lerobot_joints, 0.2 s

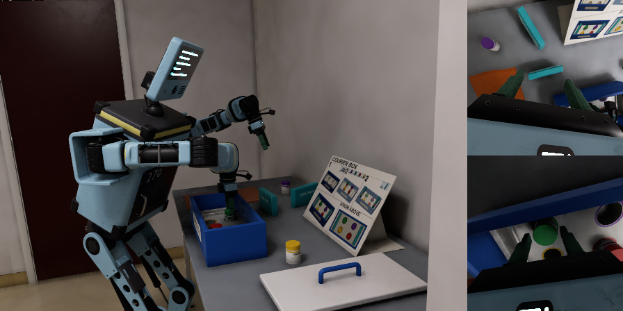R joints 117 -10 -106 94 89 -74 70, 338 131 94, 1 1 -100, 58 -82 0, 58. L joints 133 84 -85 126 89 -95 53, 419 408 311, 33 6 -94, 19 -98 1, 80. Torso joints 417. Base. Camera 898 -1176 591, -37 91 -19, 93 36 -6
{"right_j1.pos": 116.6, "right_j2.pos": -10.5, "right_j3.pos": -105.9, "right_j4.pos": 94.4, "right_j5.pos": 89.4, "right_j6.pos": -73.6, "right_j7.pos": 69.7, "right_grip.pos": 52, "left_j1.pos": 133.2, "left_j2.pos": 84.1, "left_j3.pos": -85.4, "left_j4.pos": 126.2, "left_j5.pos": 89.1, "left_j6.pos": -94.7, "left_j7.pos": 52.6, "left_grip.pos": 73, "t1.pos": 417.4, "forward.pos": 0.0, "left.pos": 0.0, "turn_left.pos": 0.0}

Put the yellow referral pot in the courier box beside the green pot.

{"right_j1.pos": 120.5, "right_j2.pos": -8.7, "right_j3.pos": -102.4, "right_j4.pos": 95.9, "right_j5.pos": 93.2, "right_j6.pos": -76.3, "right_j7.pos": 68.4, "right_grip.pos": 52, "left_j1.pos": 133.2, "left_j2.pos": 84.0, "left_j3.pos": -85.4, "left_j4.pos": 126.2, "left_j5.pos": 89.1, "left_j6.pos": -94.8, "left_j7.pos": 52.6, "left_grip.pos": 73, "t1.pos": 417.0, "forward.pos": -0.2, "left.pos": -0.1, "turn_left.pos": 0.0}
